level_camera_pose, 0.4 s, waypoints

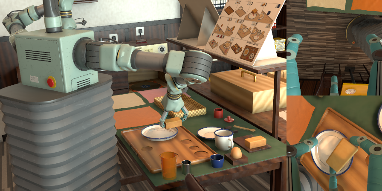R 81 612 1600, -9 86 51, 34 51 -79, 82, tips 0 -49 146, 43 21 147, -45 22 147. L -404 342 2016, 0 100 0, 79 0 -61, 142, tips 0 82 147, 71 -41 147, -71 -41 147. Base. Camera 702, -2 30 95, 100 6 0
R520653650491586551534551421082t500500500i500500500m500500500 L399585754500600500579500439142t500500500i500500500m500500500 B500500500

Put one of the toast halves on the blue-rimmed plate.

R510655650489585551533551421067i488498499m513497499
